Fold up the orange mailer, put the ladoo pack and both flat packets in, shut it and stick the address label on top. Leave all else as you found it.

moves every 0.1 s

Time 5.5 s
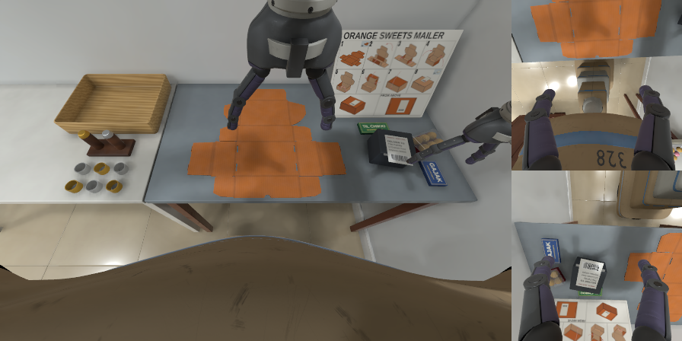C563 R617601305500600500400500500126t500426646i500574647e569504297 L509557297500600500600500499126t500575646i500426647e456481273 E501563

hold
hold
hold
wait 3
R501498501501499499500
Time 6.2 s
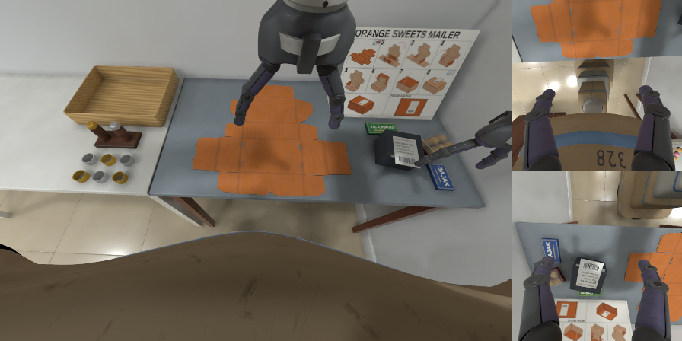C564 R618601302500600500400500503126t500426646i500574647e571504296 L511557297500600500600500497126t500575646i500426647e457481274 E503563

R507499507504496497500
R515499516507493493500e501509504
R524497526511488490500e500515507
R530494536514483486500e500519508
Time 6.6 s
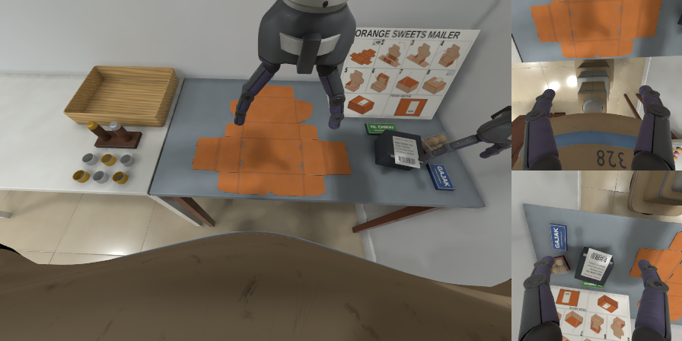C564 R625601310508599510401509492126t500426646i500574647e571507297 L511557297500600500600500497126t500575646i500426647e457481274 E503563

R534491545516478482500e500522508
R533486554519473478500e498527509
R529480561520468476500e499531509
R519474566520464474500e499532508
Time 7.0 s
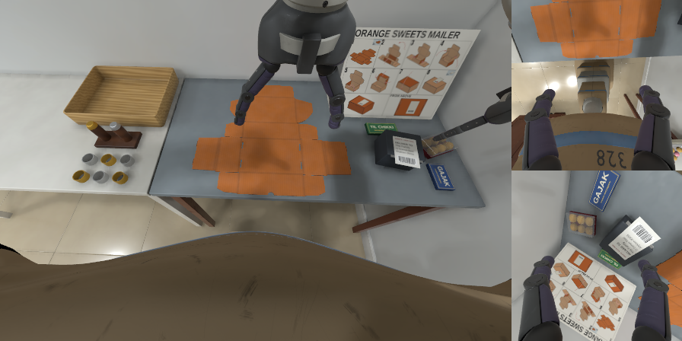C564 R638597329524590536413536467126t500426646i500574647e571518301 L511557297500600500600500497126t500575646i500426647e457481274 E503563

R505472567520461473500e499534507
R489472566521458472500e498536506
R474475561520457473500e498538504
R460478553520457475500e499537502
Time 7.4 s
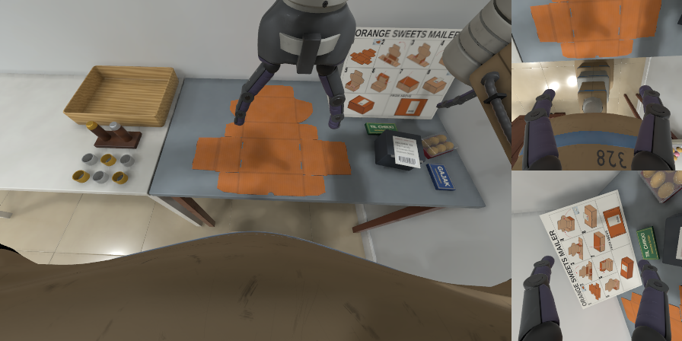C564 R636584362519562576470577444126t500426646i500574647e570532303 L511557297500600500600500497126t500575646i500426647e457481274 E503563

R452482544519457476500e502537499
R453489532516459476500e506536497
R455497520514460477500e511535496
R457504509511463480500
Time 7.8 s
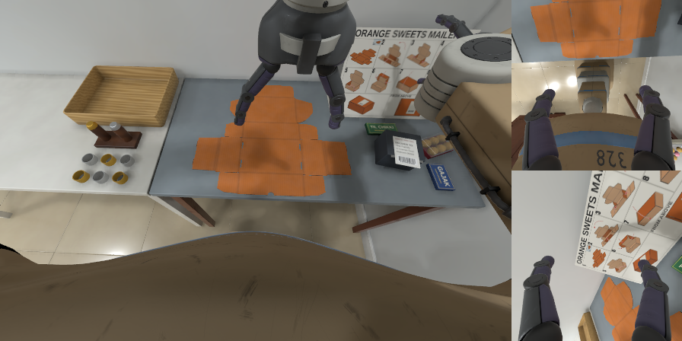C564 R616580378485543589529588463126t500426646i500574647e572547302 L511557297500600500600500497126t500575646i500426647e457481274 E503563

R459510501509468484500
R465511496507474489500
R473510493505481493500
R483506493503488497500
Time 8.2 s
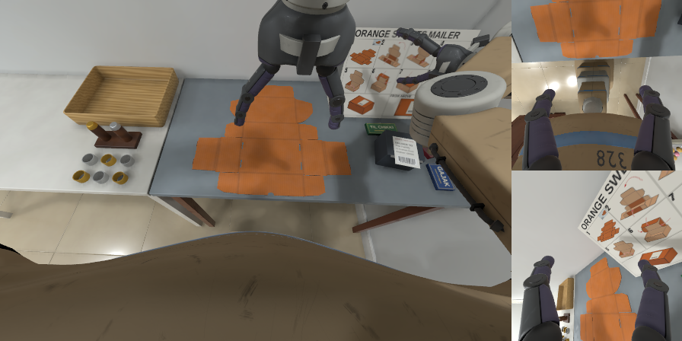C564 R601585377458539582554583488126t500426646i500574647e574557300 L511557297500600500600500497126t500575646i500426647e457481274 E503563

R492502496
hold
R499498498500500500500
hold
hold
